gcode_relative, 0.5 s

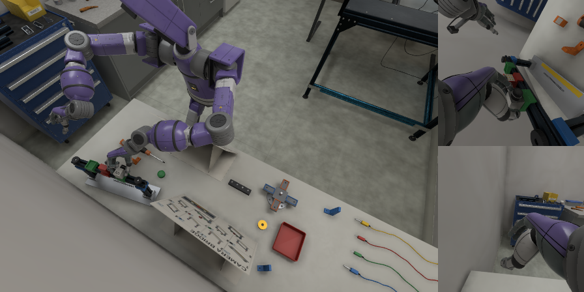R 575 -379 254, 45 -29 -84, -22 -95 21, 54, tips 15 12 124, 24 81 125, 6 81 125, -10 40 66. L 603 1 230, 61 12 -78, -20 98 0, 40, tips 15 -19 124, 23 -74 125, 6 -74 125, -10 -41 64. Base. Camera 725 544 1063, -45 -25 -85, -50 87 1

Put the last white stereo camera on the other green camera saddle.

T1 G91 G1 X-16.3 Y12.1 Z-0.3 A1.1 B1.3 C-4.7 S51.8
T1 M100 (thumb) 0.0 1.0 0.0
T1 M100 (index) 0.0 -1.1 0.0
T1 M100 (middle) 0.0 -1.1 0.0
T2 G91 G1 X-3.6 Y0.2 Z9.9 A0.0 B0.0 C0.0 S45.6
T2 M100 (thumb) 0.3 2.7 0.0
T2 M100 (index) 0.0 -2.4 0.0
T2 M100 (middle) 0.0 -2.4 0.0
T2 M100 (ring) 0.0 0.3 1.5
